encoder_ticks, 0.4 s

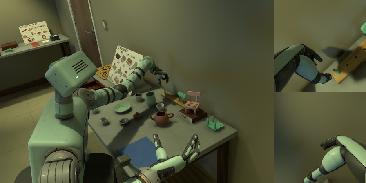R joints 9 61 47 133 -97 49 -97, 425 -301 412, 30 94 17, 95 -30 -4, 81, tips 13 -10 103, 18 89 104, 3 90 105. L joints 52 56 35 46 53 -90 9, 565 688 96, 1 0 -100, -91 -41 -1, 24, tips 13 -14 104, 13 -64 106, 5 -37 62. Torso joints 163. Base. Camera 334 -787 802, 3 89 -45, 99 -10 -14
2152,2746,2578,3558,940,2608,949,81,13,-10,103,18,89,104,3,90,105,2643,2686,2449,2576,2648,1021,2146,24,13,-14,104,13,-64,106,5,-37,62,163,0,0,2048

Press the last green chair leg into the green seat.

2152,2746,2578,3558,940,2608,949,81,13,-10,103,18,89,104,3,90,105,2636,2681,2450,2583,2648,1024,2148,23,13,-17,104,13,-62,106,5,-37,63,163,0,0,2048
